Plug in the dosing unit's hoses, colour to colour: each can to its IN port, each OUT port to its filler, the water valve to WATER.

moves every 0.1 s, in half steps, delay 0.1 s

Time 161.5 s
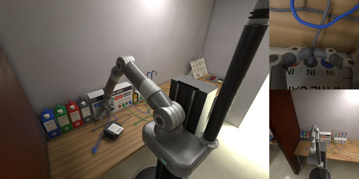C528 R431695485486599505427493432000t500485660i530606672m500508661r470594676e486553433

R497496500
R503498494
R503498494503498503500
hold
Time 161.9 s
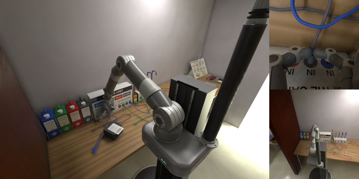C528 R431695485484599507428493431000t500485660i530606672m500508661r470594676e487552433

hold
Rm500472478r500501500
Rt500512491i500505496m500482486r500508496
Rt500497496i500514490m500504495r500520489
Rt500485498i500513490m500520498r500527483
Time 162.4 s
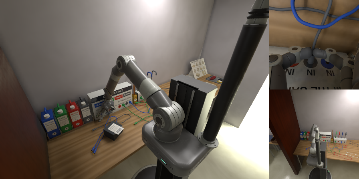C528 R431695485484598507428493431000t500485660i530606671m500508661r470596676e487551433

Rt500483499m500523499r500520487
R500494497t500484501m500520502r500513490
R503484497t500492500i500504496m500509501
R507468493t500498500i500506495m500502501
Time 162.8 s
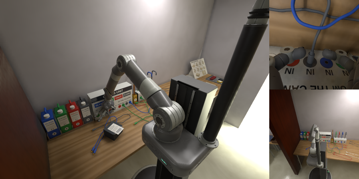C528 R431694484484598507428493431037t500469658i530614666m500529660r470622659e487551433

R516458488
R521456481497502500500i500506495r500501499
R532454463494506500500i500505496
R540452443492508500500i500505496
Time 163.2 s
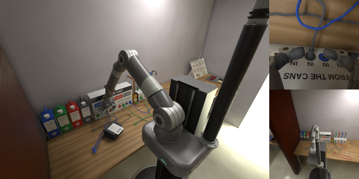C528 R434686482483598507428493431038t500468658i530616665m500530660r470624657e491543430

R523450418493508498500
R495452402494508497500i500505496
R469458394i500505495
R456462394496502496500
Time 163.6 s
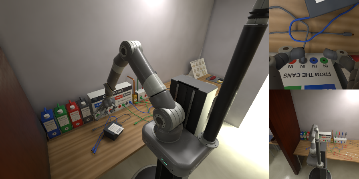C528 R439675465484599504423490437038t500468658i530620661m500530660r470625657e495529420

R452464396496502496500i500504496
R450464394497502497500
R452464396497502497500
R453464397497502497500
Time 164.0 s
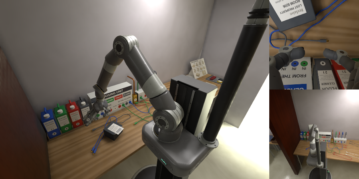C528 R428667441486599502422490438038t500468658i530620661m500530660r470625657e490522404

R456466403497502497500
R459470413497502497500i500505496
R467476433497502497500
R478484455
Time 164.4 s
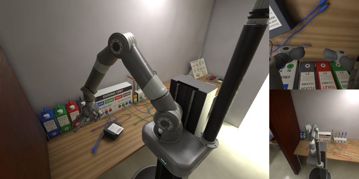C528 R418658418488599501421491440038t500468658i530623659m500530660r470625657e488517390

R488492478i500501499
R497496494
hold
hold
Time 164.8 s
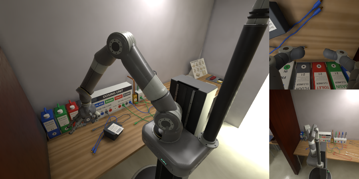C528 R416657413489599501420492440038t500468658i530625657m500530660r470625657e487517387

R498510513500488500500
R496520525500472500500
R493530544500458500500
R492538553500448500500
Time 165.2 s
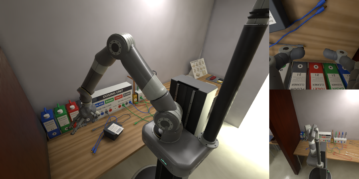C528 R415660417489599499430492429038t500468658i530625657m500530660r470625657e486519390

R491544559501440501500
R490548563501434501500
R491548565501434501500
R491548565503434503500
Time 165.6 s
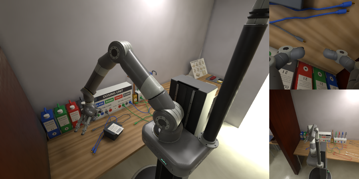C528 R413668429490599495465492407038t500468658i530625657m500530660r470625657e483528406

R490548563503434503500
R491550559501436501500
R492560545501452501500
R496568528501472501500
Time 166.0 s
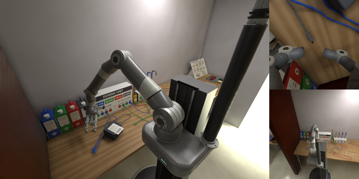C528 R411681444493599491520493402038t500468658i530625657m500530660r470625657e482542421

R498558513501486501500
R499542501
R501522499
hold
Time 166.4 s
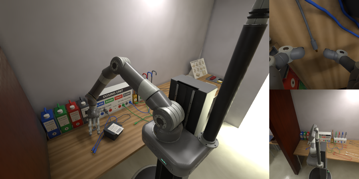C528 R410693447494599491529493405038t500468658i530625657m500530660r470625657e479553427

hold
hold
hold
R500518500500508500500t500505500m500495500
R500536500501514501500
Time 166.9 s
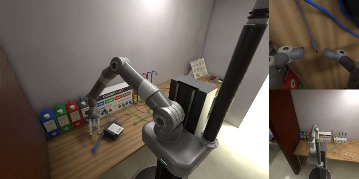C528 R410693447493599491529493404038t500468658i530625657m500530660r470625657e479553427

R499544499501514501500t500505500m500495500
R499542499500512500500t500503500m500495500
R501536501t500503500m500495500
R501528501501502501500m500495500
